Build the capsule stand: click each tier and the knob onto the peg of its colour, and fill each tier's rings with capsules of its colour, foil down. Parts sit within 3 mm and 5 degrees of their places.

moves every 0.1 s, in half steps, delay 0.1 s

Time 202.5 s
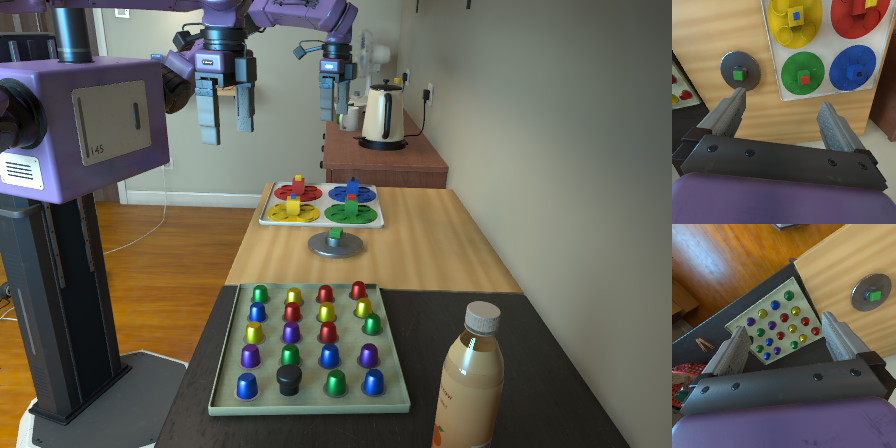C523 R455547452500600500534500594094e381496413 L497555549500600500533500594094e436500607

hold
B501500505
B502500517
B505500534
R502500503 L500502504 B507500551
R503500505 L501502506 B510501564
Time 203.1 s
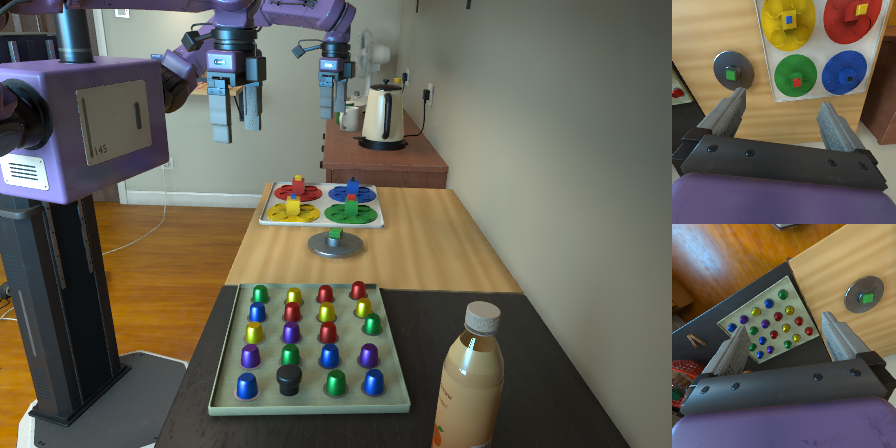C523 R460547457500600500528500596094e386496413 L496555557500600500528500596094e433500610

R503500505 B511501572
B511501575
L498500501 B510501574
B510501569
B509501559
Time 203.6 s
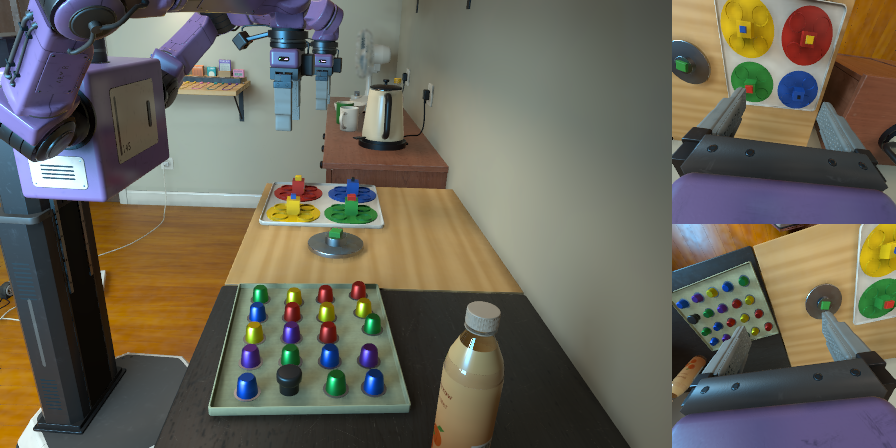C523 R477547485500600500503500600094e416496424 L488555591500600500503500600094e414500625

B507500544
L501498497 B504500527
hold
R499500494 L500496493
R499500494
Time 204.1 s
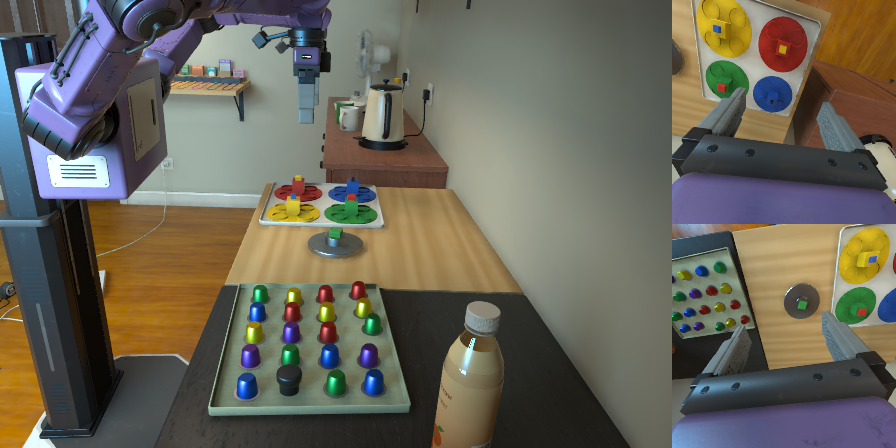C523 R483547499500600500492500600094e432496433 L481555605500600500492500600094e401500632

hold
R500500500
hold
hold
L500500500
hold
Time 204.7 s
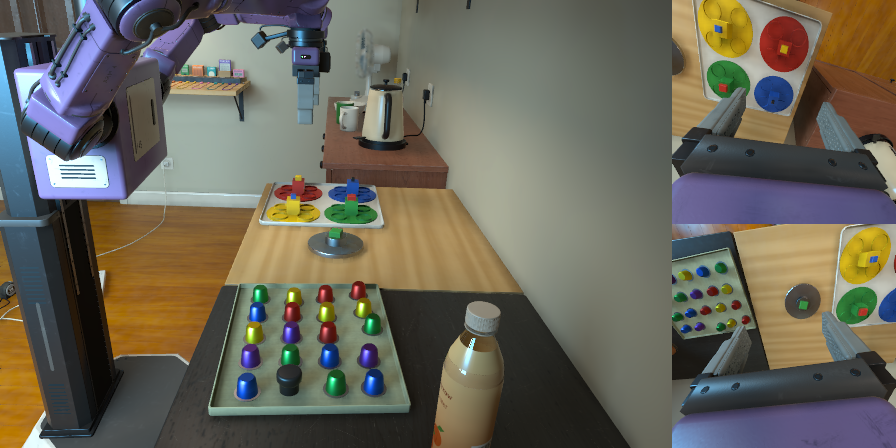C523 R482547498500600500492500600094e431496432 L481555604500600500492500600094e402500631

hold
R495520484500508500460 L511518484500502500462
R488542465500518500460 L523538465
R479572442500526500460 L540564439
R475592424500530500500 L555584420500504500500
R471606413500532500500 L562598409500504500500e587520450
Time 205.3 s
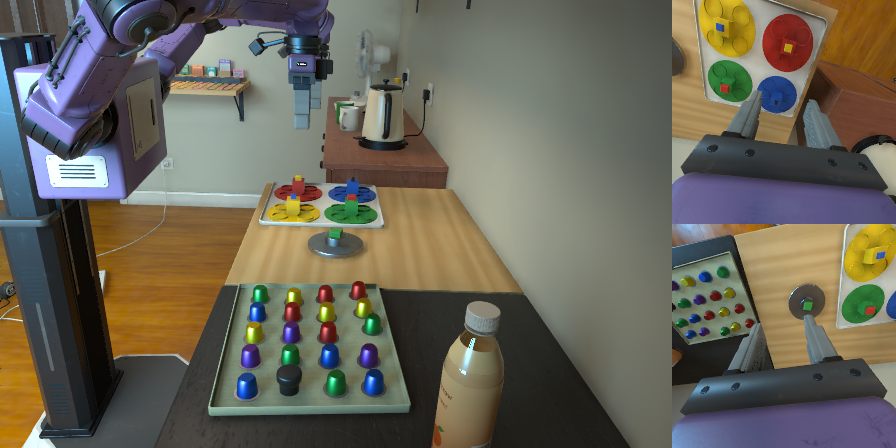C523 R481551495500600500499500600042e430498428 L484559601500600500493500600056e406500629

R469614409500534500500 L566606404500506500500e593530444
R466616408500536500500 L566608404e594538439
R466618408500536500500 L565610403499504498500
R466618408500536500500 L565610403499504498500
R466618408501536502500 L565612403499504498500
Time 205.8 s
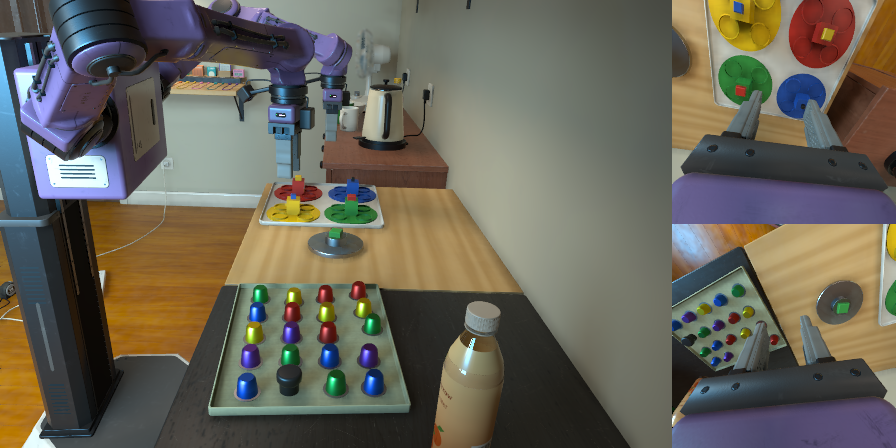C523 R476572478500600500521500598042e425508411 L496578584499600500495499600056e422505619

R467618410501536502500 L564612405499506498500
R467618410498534501500 L561610412
R467618415498534501500 L549598426e560570433
R469614421498532501500 L539580444499504498500
R474600434500528500500 L523552465
